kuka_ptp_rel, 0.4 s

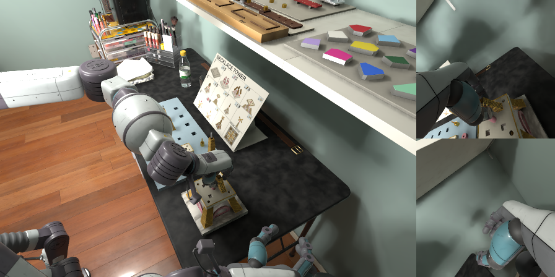R joints 39 20 46 121 33 -65 66, 648 -641 996, 90 31 -30, 32 -95 0, 45, tips 21 26 153, 30 91 154, 6 91 154. L joints 116 -11 -93 84 36 -96 90, 689 -367 897, 20 10 -97, -98 6 -19, 7, tips 21 -38 153, 24 -78 155, 9 -54 89. Torso joints 362. Base. Camera 372 -719 1540, 44 57 -70, 78 -63 -2

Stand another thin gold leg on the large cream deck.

R: PTP_REL {A1 0.13, A2 0.12, A3 0.00, A4 0.05, A5 0.00, A6 -0.15, A7 0.11}
R: GRIP(44.7)
L: PTP_REL {A1 3.20, A2 0.73, A3 3.36, A4 1.03, A5 3.20, A6 -3.44, A7 -1.16}
L: GRIP(16.5)
L: SET_thumb({thumb_x 0.1, thumb_y 8.9, thumb_z 0.1})
L: SET_index({index_x -1.0, index_y -8.5, index_z 0.1})
SET_torso({t1 -1.5})
